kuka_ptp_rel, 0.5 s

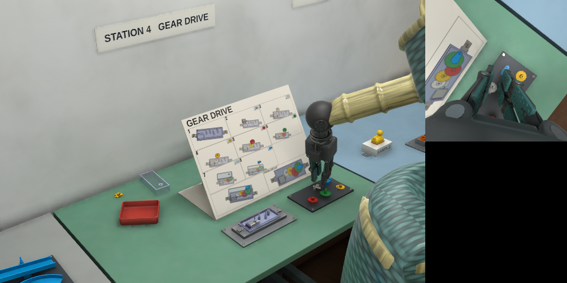R joints 111 30 57 100 89 69 114, 801 -115 49, 21 -16 -96, -72 -69 -4, 19. Torso joints 560. Camera -514 490 900, 87 -18 -46, -21 -98 -3

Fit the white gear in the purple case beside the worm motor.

PTP_REL {A1 -0.51, A2 -0.13, A3 -0.34, A4 -0.10, A5 -0.52, A6 -0.53, A7 0.29}
GRIP(18.9)
